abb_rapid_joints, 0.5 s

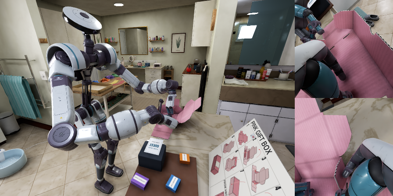R joints 50 38 -50 99 67 -51 70, 677 -2 65, -23 82 -52, 91 -1 -42, 16, tips 21 33 153, 22 85 155, 9 54 93. L joints 42 32 -28 99 62 -85 -58, 656 173 27, 16 13 -98, -6 99 12, 15, tips 21 -33 153, 23 -82 155, 9 -54 93. Torso joints 538. Base. Camera 835 -812 585, -34 86 -38, 93 36 -3
T_ROB_R: MoveAbsJ [50.3,37.7,-49.8,99.1,67.1,-50.8,69.8], vmax, fine, tool0;
T_ROB_R: g_MoveTo 16.3;
T_ROB_R: Set_thumb [21.3,32.9,153.2];
T_ROB_R: Set_index [22.5,84.8,155.0];
T_ROB_R: Set_middle [8.7,54.4,93.3];
T_ROB_L: MoveAbsJ [42.3,32.1,-27.5,99.2,62.4,-84.9,-57.9], vmax, fine, tool0;
T_ROB_L: g_MoveTo 15.2;
T_ROB_L: Set_thumb [21.4,-32.6,153.3];
T_ROB_L: Set_index [22.9,-81.9,154.6];
T_ROB_L: Set_middle [8.7,-54.4,92.7];
Set_torso [537.8];
Set_base [0.0,0.0,0.0];

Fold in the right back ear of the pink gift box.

T_ROB_R: MoveAbsJ [51.2,37.0,-50.3,99.0,66.8,-50.9,70.5], vmax, fine, tool0;
T_ROB_R: g_MoveTo 15.1;
T_ROB_R: Set_thumb [21.2,32.7,153.2];
T_ROB_R: Set_index [22.5,82.0,154.9];
T_ROB_R: Set_middle [8.6,54.3,93.3];
T_ROB_L: MoveAbsJ [42.4,31.6,-28.5,98.2,61.2,-84.6,-58.1], vmax, fine, tool0;
T_ROB_L: g_MoveTo 30.2;
T_ROB_L: Set_thumb [20.8,-32.9,153.0];
T_ROB_L: Set_index [19.9,-112.1,155.6];
T_ROB_L: Set_middle [8.7,-54.3,92.7];
Set_torso [536.0];
Set_base [-0.1,-0.1,0.0];
